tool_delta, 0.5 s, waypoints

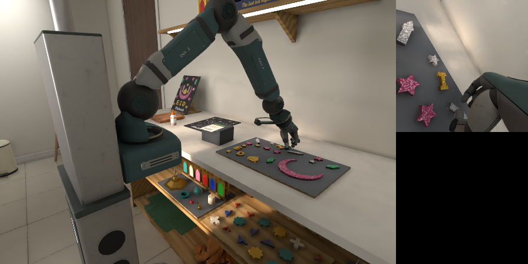R 388 354 807, 20 96 -21, 74 0 68, 8, tips 18 31 106, 18 63 108, 6 43 74. Base. Camera 379, -1 32 95, 100 2 0

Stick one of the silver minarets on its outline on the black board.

R502499517500500500501t500500500i500500500m500500500 B500500500
